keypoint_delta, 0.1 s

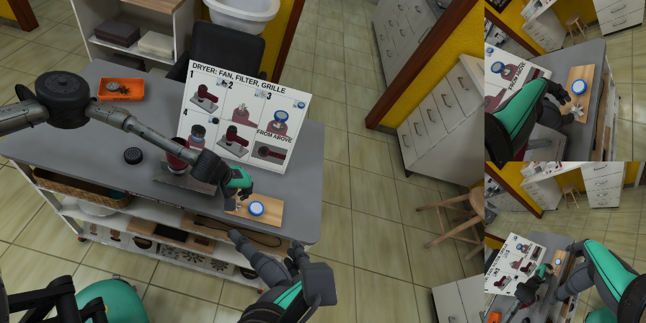R 102 381 139, -23 50 83, 92 39 2, 96, tips 15 -12 123, 21 106 124, 4 106 125, -13 107 122, -28 104 102. L 93 681 386, -1 100 0, -89 0 -46, 24, tips 15 -27 125, 24 -66 126, 7 -66 126, -10 -40 66, -22 -39 60. Base. Camera 760, 13 79 60, 99 -16 0

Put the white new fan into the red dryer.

R500500500 L503507502503501502495501498t500500500r500500500l500500499 B500500500
